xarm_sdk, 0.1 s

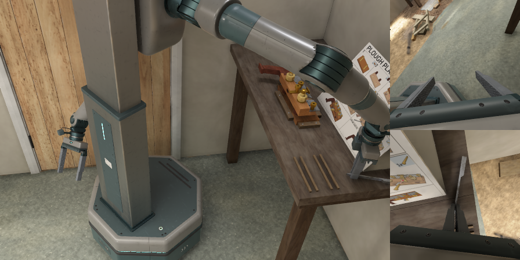R 314 -782 815, 0 0 -100, -82 -58 0, 4. L -256 251 392, -56 -31 -77, -17 95 -26, 128. Base. Camera -753 -1030 1845, 53 51 -67, 71 -70 3
right.set_servo_cartesian([313.6, -781.6, 815.1, 179.9, 0.1, -54.8])
right.set_gripper_position(27)
left.set_servo_cartesian([-256.2, 251.3, 391.8, -161.6, -35.6, 179.2])
left.set_gripper_position(850)
base.move(0.0, 0.0, 0.0)

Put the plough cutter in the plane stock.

right.set_servo_cartesian([321.5, -765.5, 815.1, 180.0, -0.3, -66.8])
right.set_gripper_position(3)
left.set_servo_cartesian([-256.1, 251.3, 391.8, -161.5, -35.6, 179.2])
base.move(-0.1, 0.0, 0.0)
